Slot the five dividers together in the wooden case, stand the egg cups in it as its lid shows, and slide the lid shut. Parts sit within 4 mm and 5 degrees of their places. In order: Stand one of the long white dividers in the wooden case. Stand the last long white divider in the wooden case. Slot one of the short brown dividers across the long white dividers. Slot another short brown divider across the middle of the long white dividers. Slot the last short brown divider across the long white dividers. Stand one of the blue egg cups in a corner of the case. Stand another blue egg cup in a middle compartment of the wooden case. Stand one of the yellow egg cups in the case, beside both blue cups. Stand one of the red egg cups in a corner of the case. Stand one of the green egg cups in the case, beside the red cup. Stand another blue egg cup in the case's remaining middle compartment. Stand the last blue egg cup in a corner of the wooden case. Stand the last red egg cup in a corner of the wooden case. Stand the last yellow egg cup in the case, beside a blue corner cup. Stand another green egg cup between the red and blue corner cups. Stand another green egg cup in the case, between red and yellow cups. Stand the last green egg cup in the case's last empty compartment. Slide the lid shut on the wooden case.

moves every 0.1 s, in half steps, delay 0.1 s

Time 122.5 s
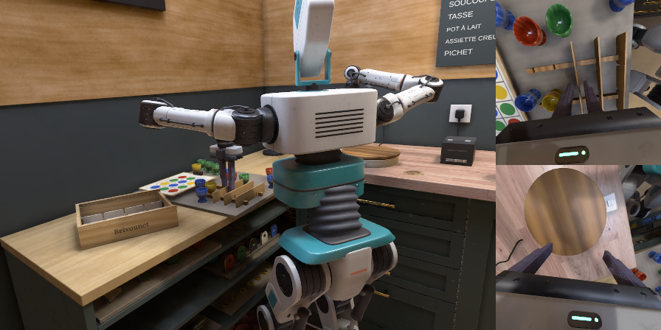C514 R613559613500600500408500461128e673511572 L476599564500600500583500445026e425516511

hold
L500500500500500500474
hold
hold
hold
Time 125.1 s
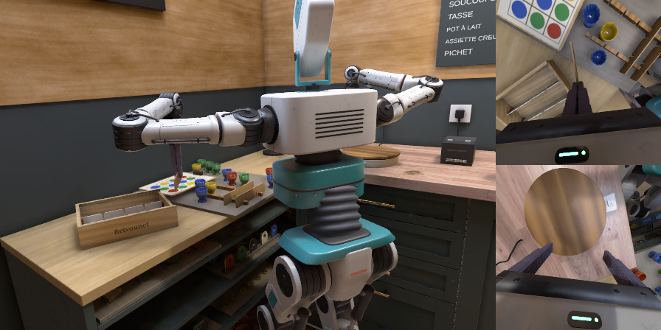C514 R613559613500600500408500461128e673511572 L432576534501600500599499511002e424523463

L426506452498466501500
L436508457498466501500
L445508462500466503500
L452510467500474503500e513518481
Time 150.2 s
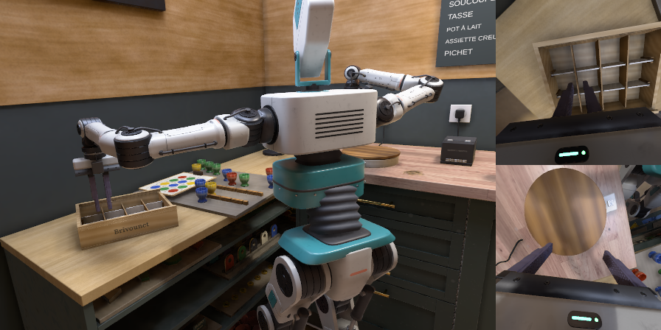C514 R613559613500600500408500461128e673511572 L378589503500600500588500548035e430532448

L577476553499476498500
L581486557500474497500
L583492559500476497500
L583496559500478497500
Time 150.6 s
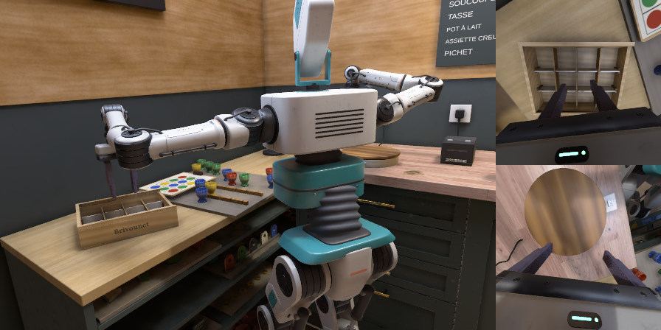C514 R613559613500600500408500461128e673511572 L395582514499600500578501562059e429531449

L583498559502476499500
L583498559500476500500
L583500559500478497500
L581504557500478497500
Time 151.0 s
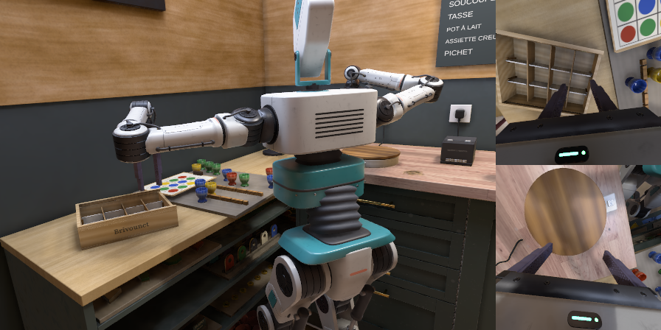C514 R613559613500600500408500461128e673511572 L413581526499600500566501575059e427528454

L581506557502476499500
L583506559502476499500
L581508557502474499500e487468563
L577512553502472499500e490464563
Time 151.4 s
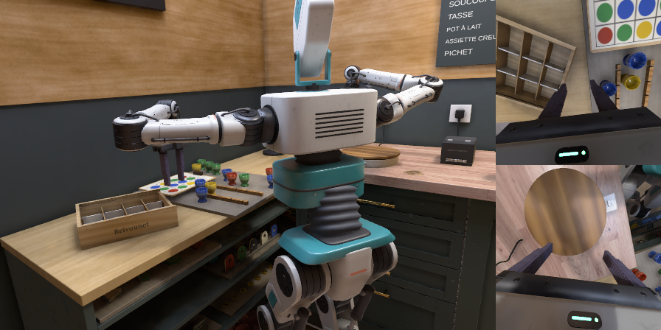C514 R613559613500600500408500461128e673511572 L432582539499600500552501586059e423523465

L564512546502476499500e493472558
L552516538502486499500
L537522526502494499500
L524524516
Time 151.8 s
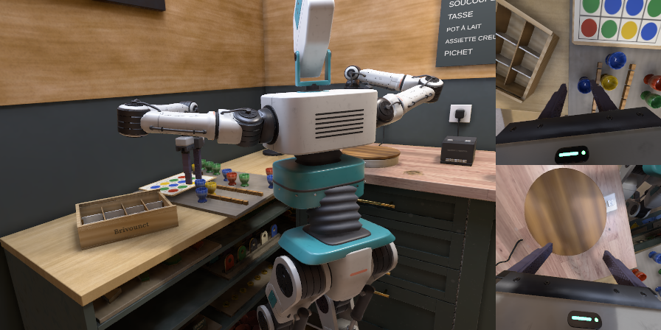C514 R613559613500600500408500461128e673511572 L446585550499600500537500593059e421516479

L511518507
L501508502
hold
hold
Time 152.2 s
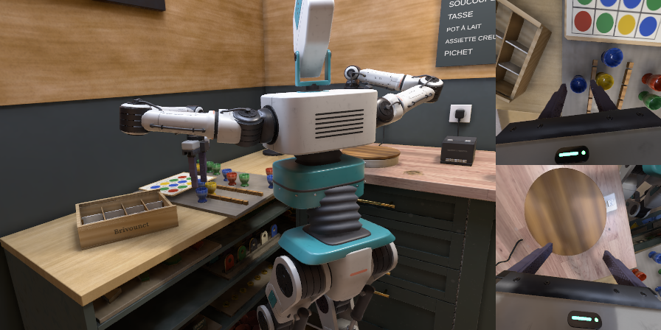C514 R613559613500600500408500461128e673511572 L450589552500600500536500593059e421516482

hold
L498512501
L498524501
L500526500
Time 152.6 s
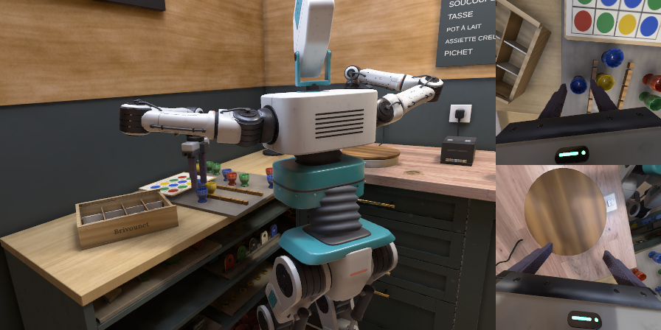C514 R613559613500600500408500461128e673511572 L449591552500600500536500593059e421516482

L500522500
L500514500
hold
hold
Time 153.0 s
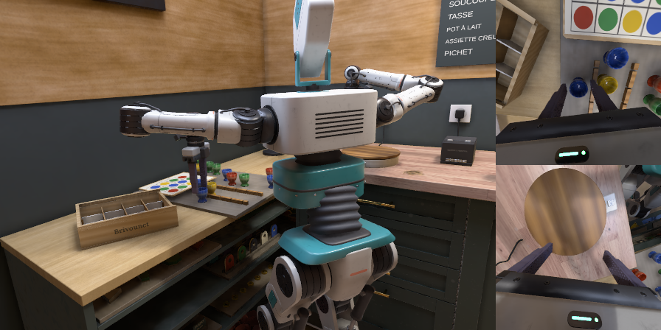C514 R613559613500600500408500461128e673511572 L449595552500600500536500593059e421518483

L500500500500500500460
L500500500500500500460
L500500500500500500460
L500500500500500500460
L500500500500500500490
L500500500500500500490
L500500500500500500490
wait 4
L500482500
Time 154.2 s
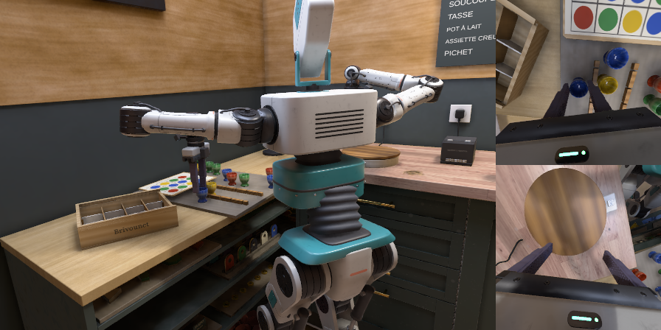C514 R613559613500600500408500461128e673511572 L449595552500600500536500593047e421518483

L500460500
L500434500
L496416495
L485420476497498500500
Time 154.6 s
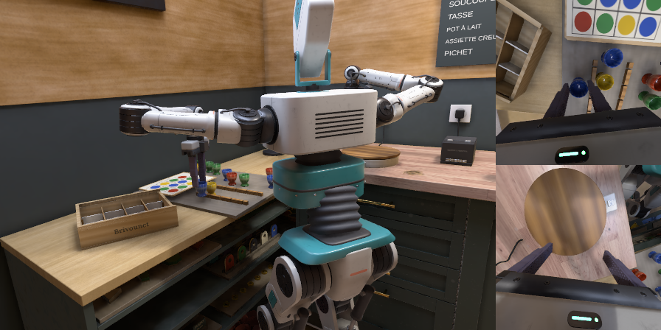C514 R613559613500600500408500461128e673511572 L449586552500600501536499593047e421516482

L470436452497496500500
L458460434500496500500
L451480422500496500500
L447492417
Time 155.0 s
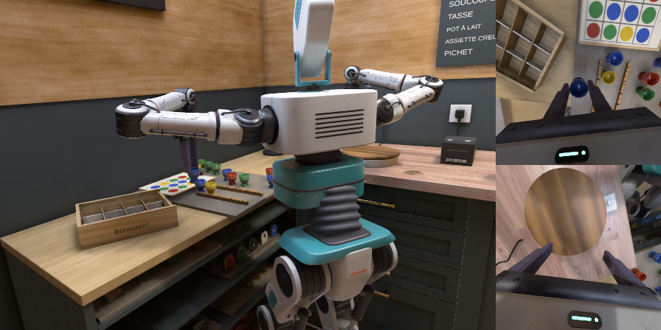C514 R613559613500600500408500461128e673511572 L443572542500600501534500594047e422518471

L445500415497496500500
L445502415498494501500
L447506417498496501500
L452510423498496501500
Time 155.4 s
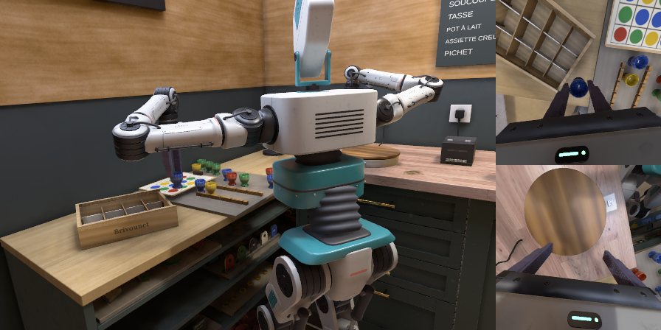C514 R613559613500600500408500461128e673511572 L431571524501600501531499595047e427529453

L457516432498496501500
L469522453e528516459
L481524474498498501500e518500475
L491518489e510492484
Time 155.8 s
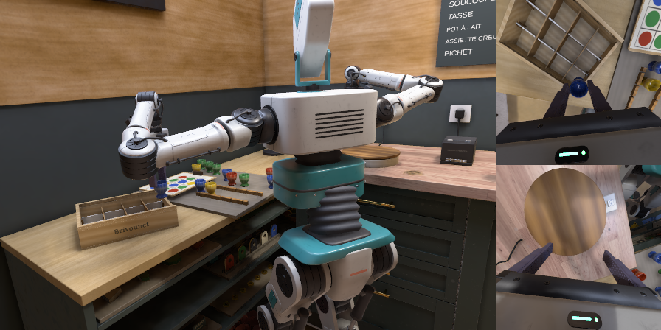C514 R613559613500600500408500461128e673511572 L422574509500600501528499596047e435536441

Le505492491
hold
L500500500
hold
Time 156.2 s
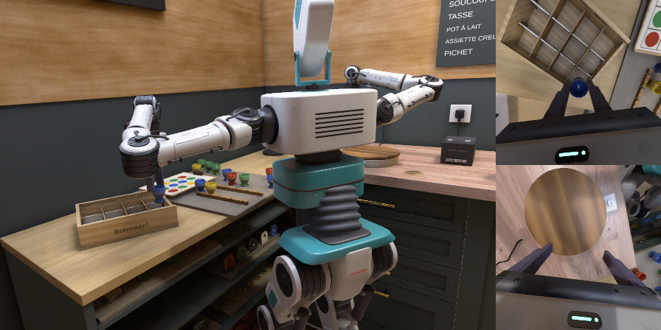C514 R613559613500600500408500461128e673510572 L421577508500600500528500596047e436534439

hold
L502518499e505488493
L502536499e510482484
L502550499
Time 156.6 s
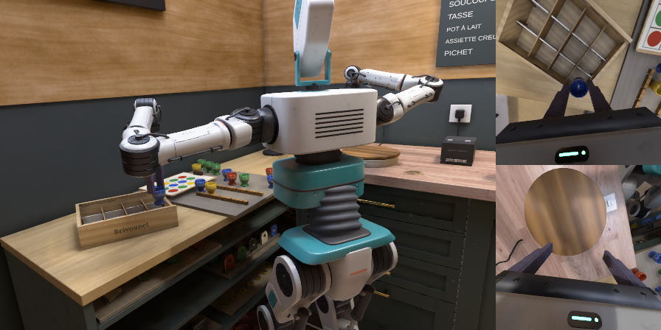C514 R613559613500600500408500461128e673511572 L421580508500600499528501596047e436533438

L500558500
L500556500
L500548500
L500536500
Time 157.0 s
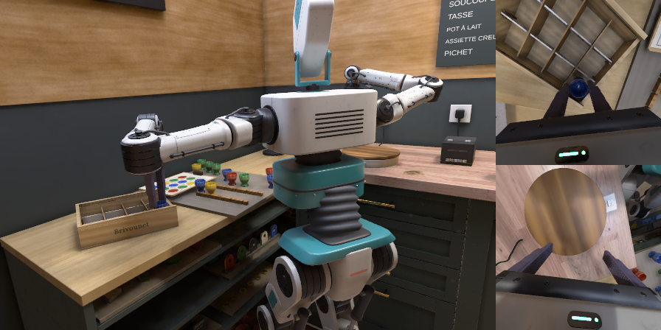C514 R613559613500600500408500461128e673511572 L421592508500600500528500596047e438532435

L502522499500500500510
L500510500500500500506
hold
hold
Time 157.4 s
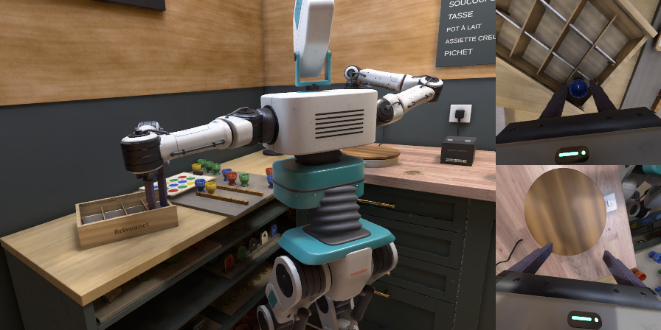C514 R613559613500600500408500461128e673511572 L421596508500600500528500596057e439531435

hold
hold
hold
hold
L500480500
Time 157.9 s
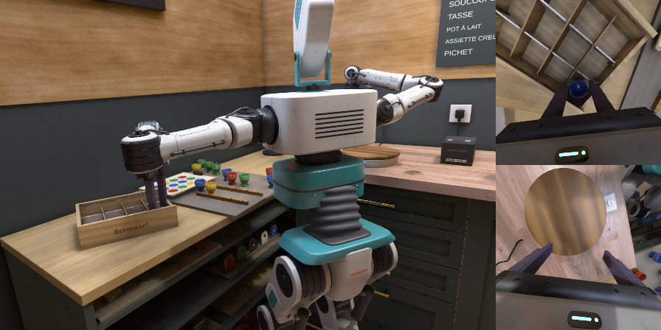C514 R613559613500600500408500461128e673511572 L421596508500600500528500596053e439531435

L501460504500500500507e497508503
L509446526
L518444550500502500500
L526458575
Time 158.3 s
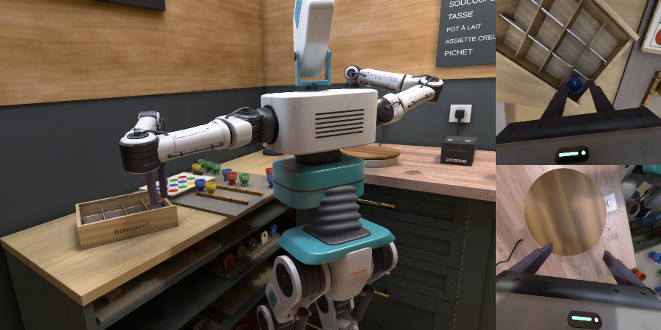C514 R613559613500600500408500461128e673511572 L422587512500600500528500596059e437532437

L531476591500504500500
L531488597
L532492598502502499500
L534496597502504499500
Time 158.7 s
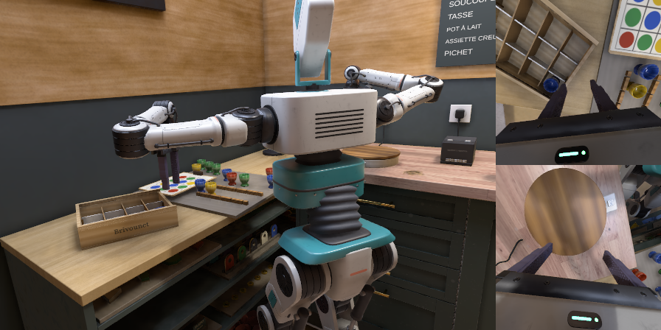C514 R613559613500600500408500461128e673511572 L429582532500600500530500595060e426526455

L534500597
L532502598500502500500
L532504598500504500500e492476603
L534506597503504500500
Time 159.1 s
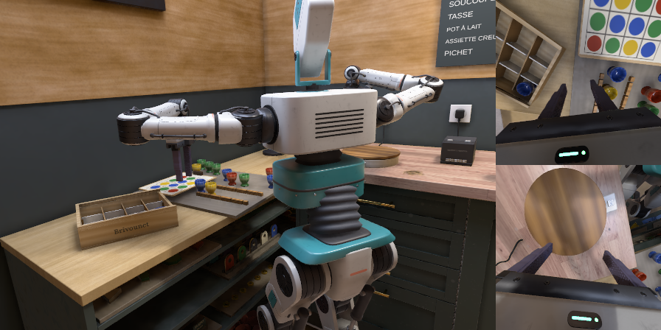C514 R613559613500600500408500461128e673511572 L437582553500600499533501595060e421522478

L531508594503504500500
L527514586
L524518573
L518524550503502500500
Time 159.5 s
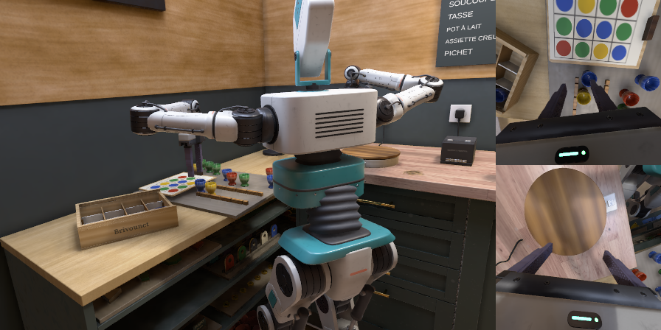C514 R613559613500600500408500461128e673511572 L444584573500600499535501594060e422519500

L510526528
L503518513
hold
L500502500500500500500
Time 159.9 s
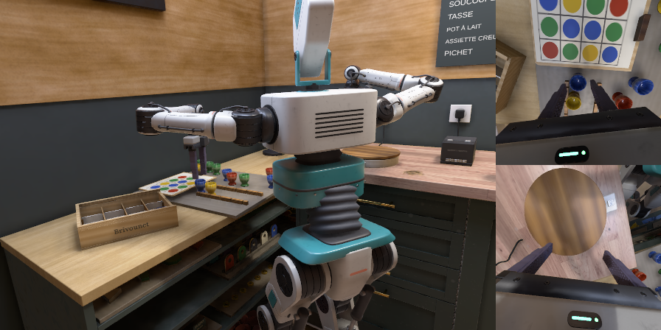C514 R613559613500600500408500461128e673511572 L446589579500600500536500593060e424520507

hold
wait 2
L499512498
L499522498
L500526497
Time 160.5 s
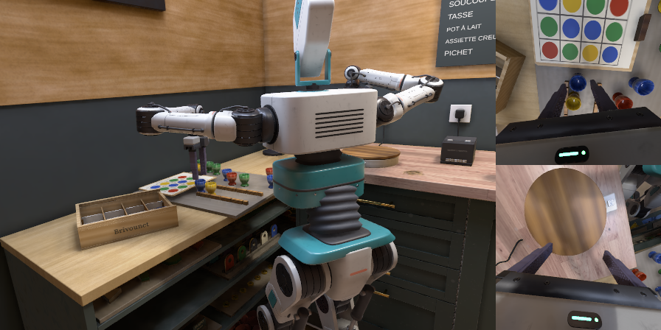C514 R613559613500600500408500461128e673511572 L446590579500600500536500593060e424521507

L500522497
L500514500
hold
hold
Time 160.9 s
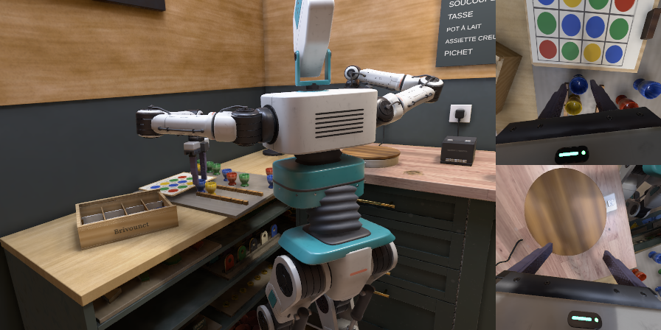C514 R613559613500600500408500461128e673511572 L446594579500600500536500593060e423523507

L500500500500500500460
L500500500500500500460
L500500500500500500460
L500498500500500500460
L500500500500500500490
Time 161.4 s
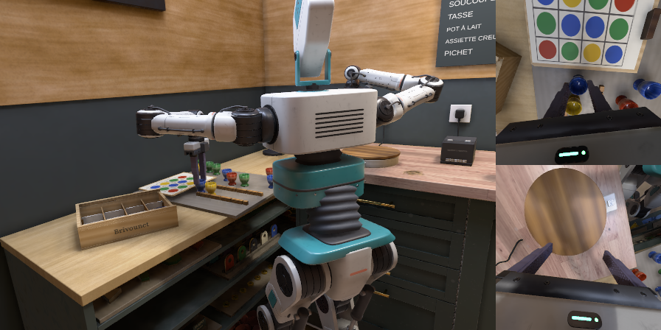C514 R613559613500600500408500461128e673511572 L446595579500600500536500593045e423523507

L500500500500500500490
L500500500500500500490
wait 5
L500480500
L500456500
L500428500
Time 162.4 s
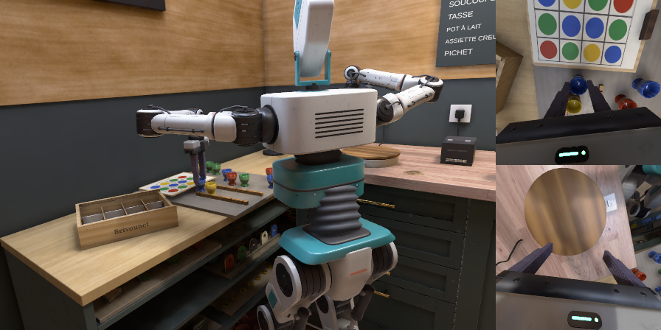C514 R613559613500600500408500461128e673511572 L446591579500600500536500593045e423522507

L496412493e502462493
L479420468
L460440442500498500500
L446464425500496500500
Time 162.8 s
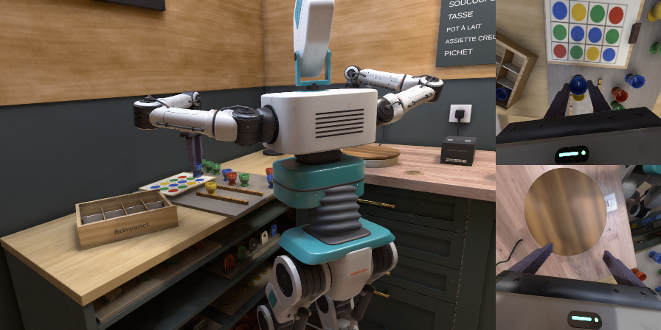C514 R613559613500600500408500461128e673511572 L443574574500600500535500594045e423516504

L442480418
L441490416497498500500
L440494415498496501500
L440498415500496500500
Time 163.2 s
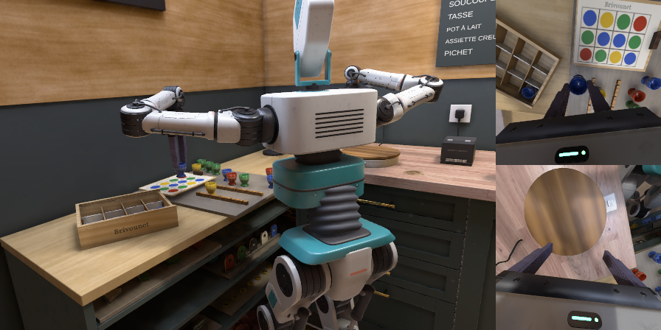C514 R613559613500600500408500461128e673511572 L429570556500600500533500594045e421518485

L440500415
L440502415497498500500
L441502416498496501500
L440506415498496501500
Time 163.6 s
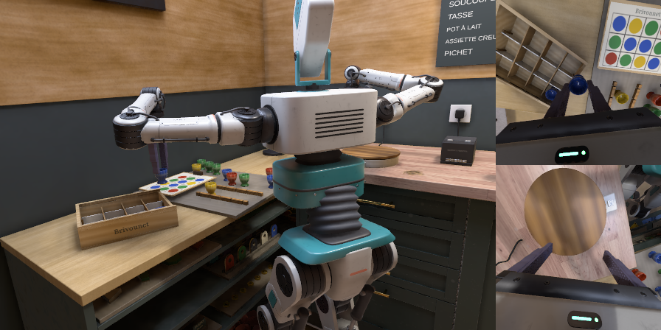C514 R613559613500600500408500461128e673511572 L416570537500600500531500595045e423522466

L441510416498496501500
L447512424
L455514436500498500500
L467520454e517516473
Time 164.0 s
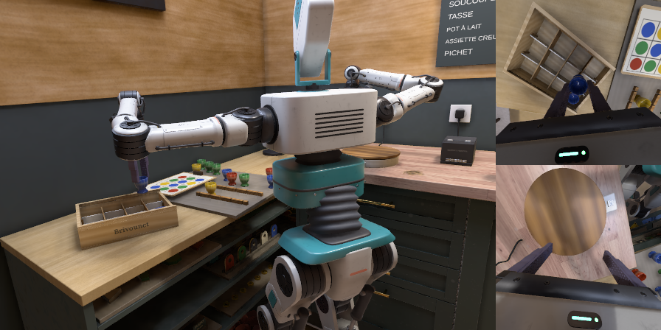C514 R613559613500600500408500461128e673511572 L403573519500600500529500596045e427527453

L480524473
L490516488
hold
hold
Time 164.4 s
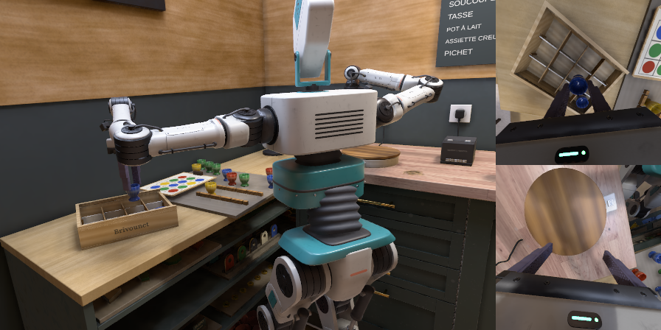C514 R613559613500600500408500461128e673511572 L399577514500600500528500596045e430529448

L501500502
hold
hold
L501518502
L501536502
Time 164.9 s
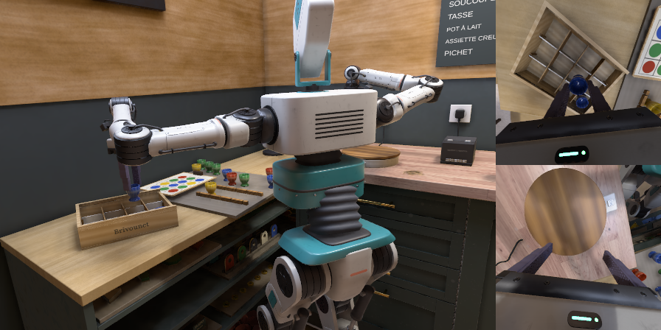C514 R613559613500600500408500461128e673511572 L399577514500600500528500596045e430529448

L502550499
L502558499
L500558500
L500550500
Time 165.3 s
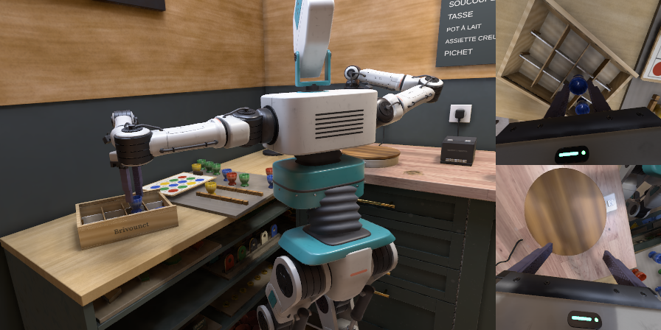C514 R613559613500600500408500461128e673511572 L400589514500600500528500596045e431529446

L500534500
L500520500500500500510
L500510500500500500506
hold
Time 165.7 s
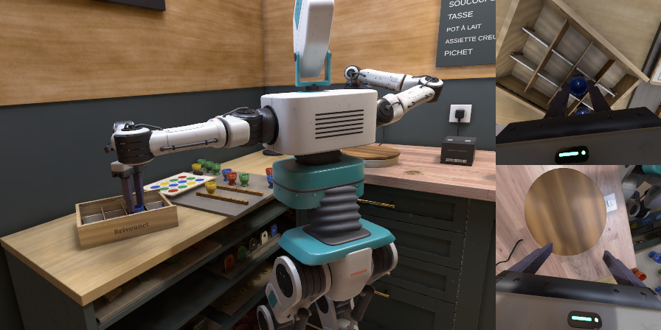C514 R613559613500600500408500461128e673511572 L400596514500600500528500596045e431529446

hold
hold
hold
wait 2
L500478500
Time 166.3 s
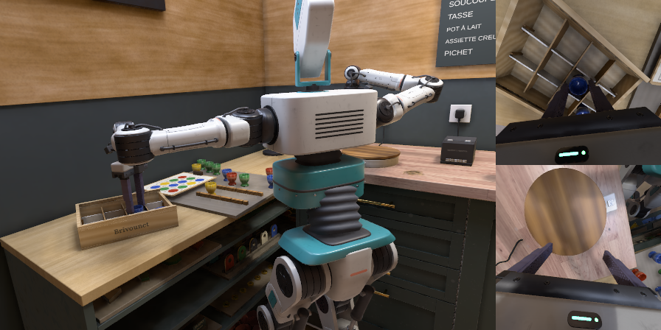C514 R613559613500600500408500461128e673511572 L400596514500600500528500596051e431529445

L504458505500500500508
L522446521500504500500
L544444541500510500500
L561458558498518501500
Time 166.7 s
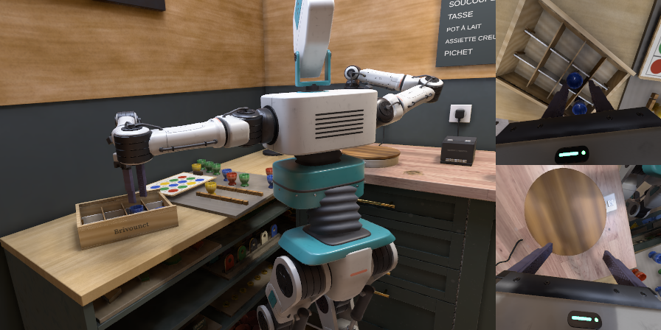C514 R613559613500600500408500461128e673511572 L403587517500600500531500595051e430529447

L573476569498524501500
L578488573499526498500
L578492573500524497500
L577496574502524499500e480482566
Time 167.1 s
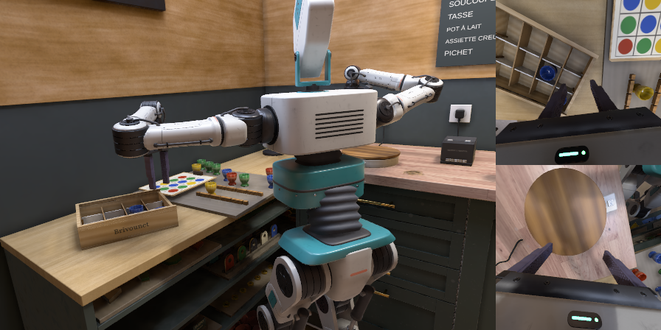C514 R613559613500600500408500461128e673511572 L420581532499600500547501588059e425526457

Re502498499 L578500575502524499500e480474573
L578502575502522499500
L577504574500524500500
L578508573500526500500
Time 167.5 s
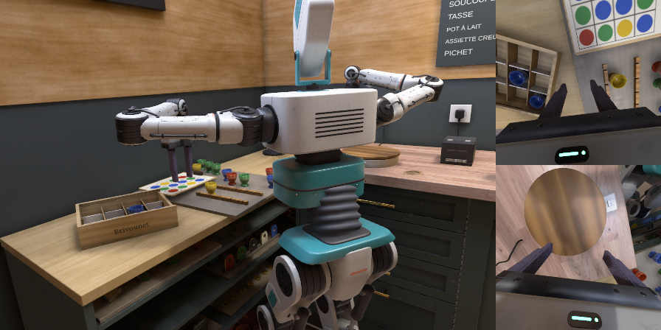C514 R613559613500600500408500461128e673510572 L437581549499600500562501578059e421521474

L577510571502526499500
L567514562502522499500e505486579
L553516552502518499500e508490566
L536522537502510499500e507498546
